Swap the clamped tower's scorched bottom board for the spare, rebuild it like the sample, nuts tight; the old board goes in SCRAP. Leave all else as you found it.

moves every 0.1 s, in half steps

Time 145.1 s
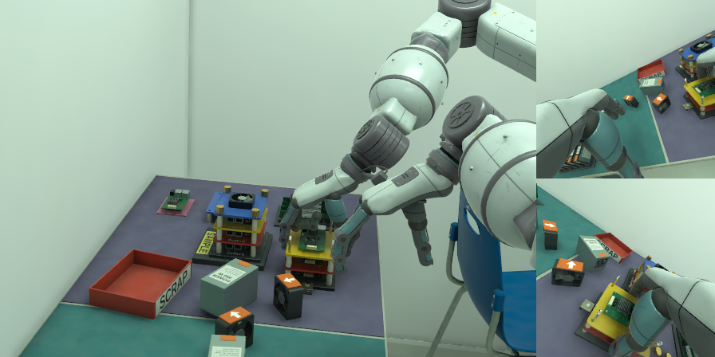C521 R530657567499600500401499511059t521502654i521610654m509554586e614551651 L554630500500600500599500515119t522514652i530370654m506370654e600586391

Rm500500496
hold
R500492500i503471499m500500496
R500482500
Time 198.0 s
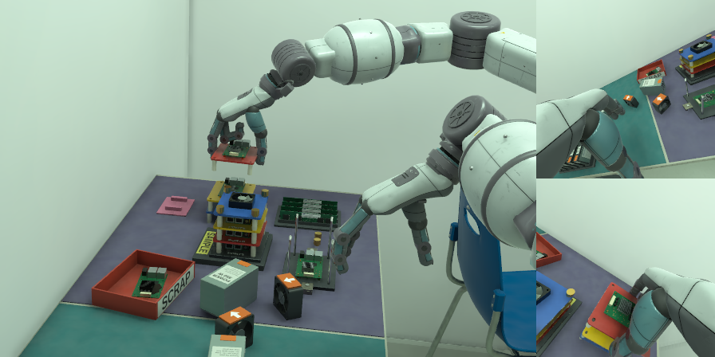C521 R489632630499600500401499512060t522502653i521609654m509556579e625566663 L554630500500600500599500515119t522514652i530370654m506370654e600586391

R542466435t501528499i502475499
R551480419t501523500i502480500
R555492412t500517501i501487501
R558498409t500512501i500492501
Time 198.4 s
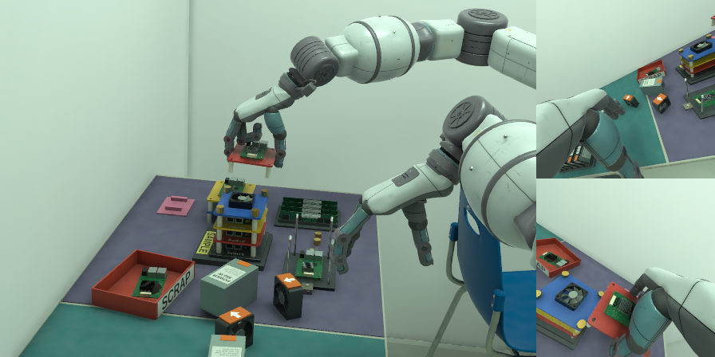C521 R500629613498600501401498512060t522502653i521609654m509556579e629565665 L554630500500600500599500515119t522514652i530370654m506370654e600586391

R558500409t500508501i500495501e507502504
R558500409t500509501e500502500
R558500411t501516501i501487501m500500501e495496496
R557498408t501525500i502477500e493492496
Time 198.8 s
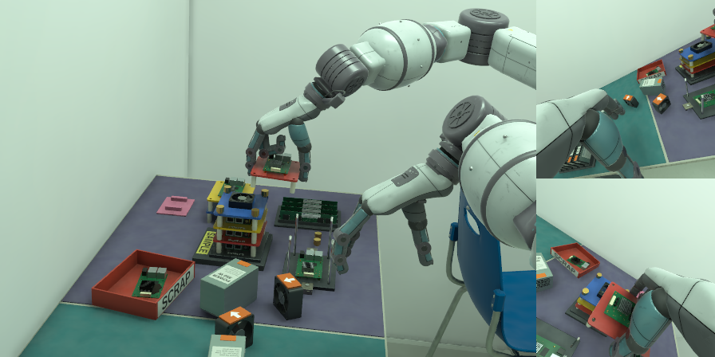C521 R512629594498600501401498512060t522502653i521610655m509556579e630564665 L554630500500600500599500515119t522514652i530370654m506370654e600586391

R557498408498498499500t502531499i503471498
R558502411
R554504416t501529499i502475499m500500499
R548510423501498498500t501522500i501483500
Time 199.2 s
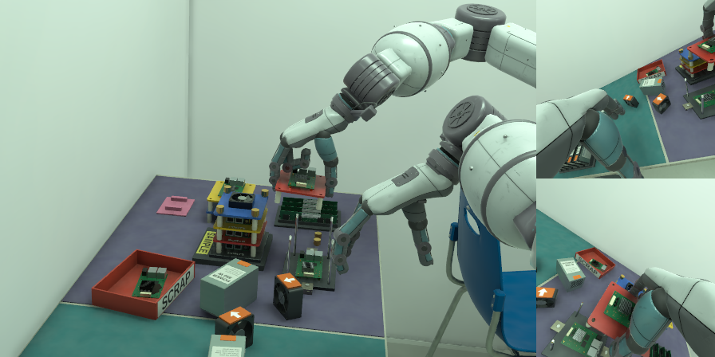C521 R523629577498600500401498511058t522502653i522607654m509556580e626562663 L554630500500600500599500515119t522514652i530370654m506370654e600586391

R539520439t500516501i500489501
R528530454t501512501i500493501e479500487
R516534475t501509501i500495501e485510494
R507530490t500513501i500491501
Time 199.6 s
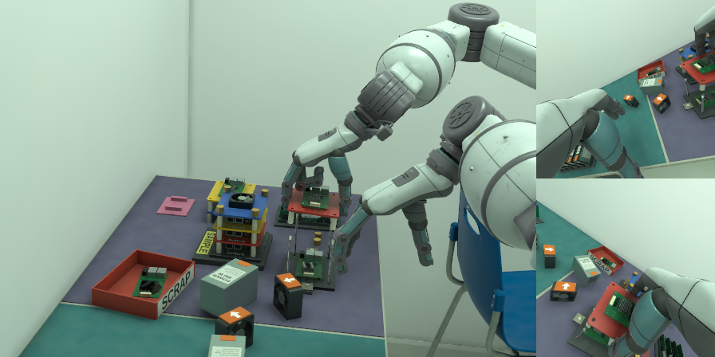C521 R530636567499600501401498511061t522501653i521610655m509556579e622561660 L554630500500600500599500515119t522514652i530370654m506370654e600586391

R503518497t500520500i501483500m500500501
R502510499t501530499i502473499
Rt502532499i503471498
Rt501528499i502475499m500500499
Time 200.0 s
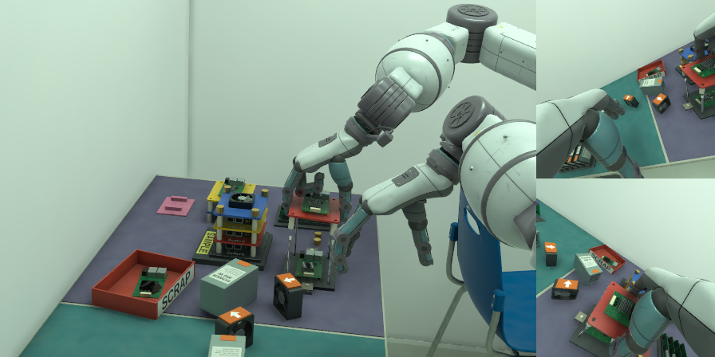C521 R530638566499600500401499511059t522503653i522608654m509556580e621562660 L554630500500600500599500515119t522514652i530370654m506370654e600586391

Rt501522500i502481500
Rt500516501i500488501
Rt500510501i500494501
R500500500501500496500t500507501i500496501
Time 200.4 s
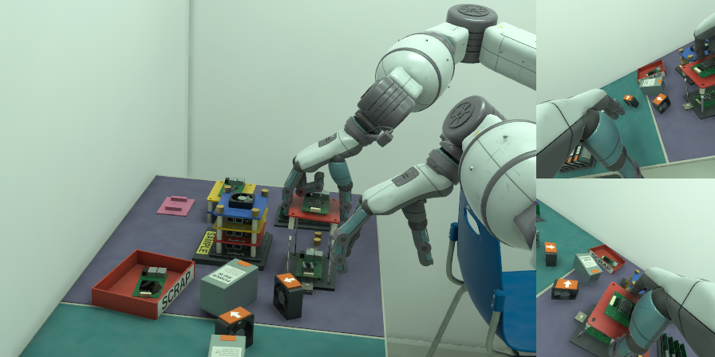C521 R530638567499600500401499511061t522501653i521610655m509556579e621562660 L554630500500600500599500515119t522514652i530370654m506370654e600586391

R498502499502500494500t501511501i501492501
R498504499504500495500t501519500i501484500m500500502
R498504499504502493500t501529499i502474499
R498504499504502493500t501531499i502471498m500500501
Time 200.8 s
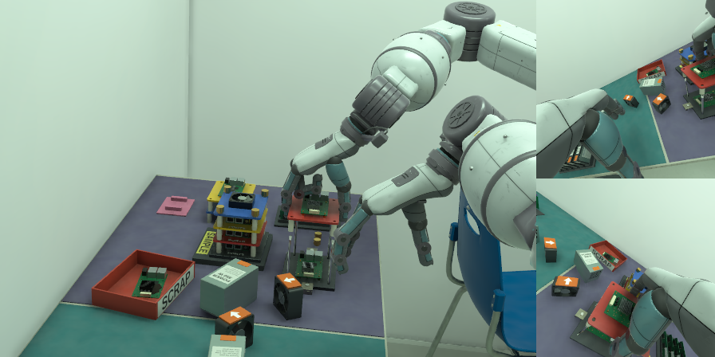C521 R530639567504600503401504512059t522503653i522608654m509556580e619561658 L554630500500600500599500515119t522514652i530370654m506370654e600586391

R498502499504500495500t501527499i502476499m500500499
Rt500520500i501484500
Rt500514501i501490501
Rt500511501i500494501m500500499
Rt500508501i500496501
